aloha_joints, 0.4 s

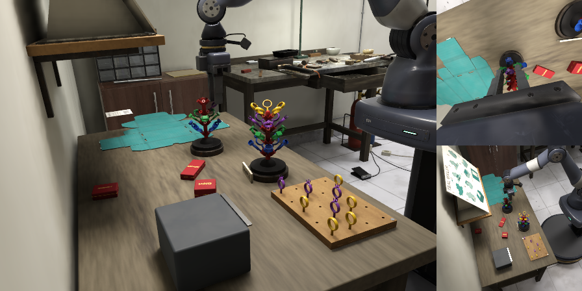R joints 27 46 72 0 62 -22, 530 -238 946, 1 0 -100, 9 100 0, 27. Torso joints 521. Base. Camera 917 552 1151, -41 -84 -36, -89 46 -6
[0.472, 0.796, 1.257, 0.008, 1.075, -0.382, 0.25, 0.521, 0.000, 0.000, 0.000]

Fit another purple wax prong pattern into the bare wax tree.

[0.421, 0.635, 1.398, 0.024, 1.031, -0.641, 0.25, 0.521, 0.000, 0.000, 0.000]
